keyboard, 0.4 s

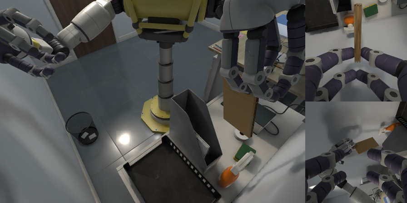R -315 238 396, 93 16 -32, -9 97 22, 50, tips 29 -38 234, 29 38 235, -29 38 235, -29 -37 235. L 244 281 271, 27 90 -33, 89 -10 44, 8, tips 30 20 234, 29 -13 232, -29 -9 233, -29 10 233. Camera 796, -4 76 65, 100 6 0

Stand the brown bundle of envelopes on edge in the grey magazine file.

R> x1 L> a12 f20 s8 k2 q4 j8 x8 index 1 -1 1
